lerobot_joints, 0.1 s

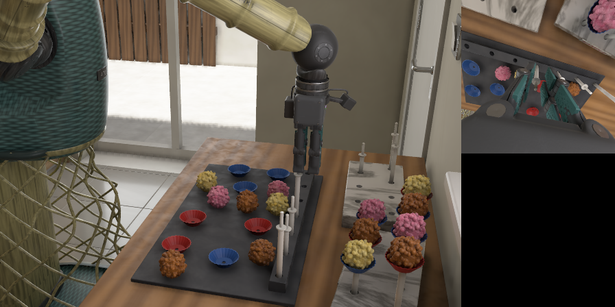R joints 135 37 26 96 -53 -60 30, 784 -342 159, 0 1 -100, -3 -100 -1, 22. Torso joints 602. Base. Camera 841 -1386 627, -18 90 -40, 98 20 0
{"j1.pos": 135.3, "j2.pos": 36.8, "j3.pos": 26.4, "j4.pos": 95.6, "j5.pos": -52.7, "j6.pos": -60.2, "j7.pos": 30.0, "grip.pos": 20, "t1.pos": 601.8, "forward.pos": 0.0, "left.pos": 0.0, "turn_left.pos": 0.0}

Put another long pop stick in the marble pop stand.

{"j1.pos": 134.5, "j2.pos": 37.4, "j3.pos": 26.9, "j4.pos": 95.9, "j5.pos": -53.9, "j6.pos": -59.9, "j7.pos": 30.7, "grip.pos": 20, "t1.pos": 602.5, "forward.pos": 0.0, "left.pos": 0.0, "turn_left.pos": 0.0}
